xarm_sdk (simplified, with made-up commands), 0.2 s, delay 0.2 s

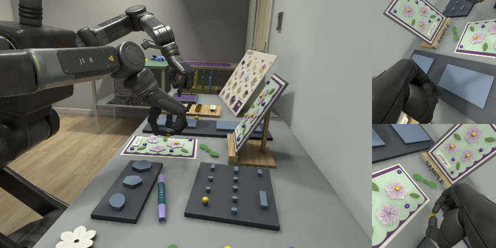R 524 -179 67, 0 0 -100, 93 37 0, 2, tips 18 34 106, 19 56 108, 6 45 63, -10 42 56, -22 42 51. L 503 137 113, 0 0 -100, -82 57 0, 0, tips 21 -44 80, 18 -46 124, 7 -44 75, -10 -40 66, -22 -39 60. Base. Camera 644 -815 325, -11 94 -32, 99 13 3
right.set_servo_cartesian([523.9, -178.5, 66.9, 179.9, 0.1, 111.9])
right.set_gripper_position(13)
right.move_thumb(17.6, 34.3, 106.5)
right.move_index(18.5, 56.1, 108.2)
right.move_middle(6.3, 45.5, 62.5)
right.move_ring(-10.4, 42.2, 55.9)
right.move_little(-21.9, 41.7, 51.1)
left.set_servo_cartesian([503.0, 137.1, 112.9, -179.7, -0.1, -124.9])
left.set_gripper_position(0)
left.move_thumb(20.7, -44.0, 80.4)
left.move_index(17.7, -45.6, 123.7)
left.move_middle(6.7, -43.6, 74.8)
left.move_ring(-9.9, -39.9, 66.3)
left.move_little(-22.4, -38.6, 59.7)
base.move(0.0, 0.0, 0.0)

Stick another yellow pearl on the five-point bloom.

right.set_servo_cartesian([484.5, -124.7, 53.4, 179.9, 0.3, 115.5])
right.set_gripper_position(2)
right.move_thumb(18.4, 40.6, 103.1)
right.move_index(19.5, 50.8, 105.0)
right.move_middle(6.3, 44.8, 63.3)
right.move_ring(-10.6, 42.5, 55.6)
right.move_little(-21.5, 41.7, 51.0)
left.set_servo_cartesian([503.1, 137.7, 112.8, -179.7, -0.3, -124.9])
left.move_thumb(20.7, -44.5, 80.5)
left.move_index(17.3, -47.6, 124.3)
left.move_middle(6.7, -43.7, 74.9)
left.move_ring(-9.9, -39.8, 66.3)
left.move_little(-22.4, -38.3, 59.5)
base.move(0.0, 0.2, 0.0)
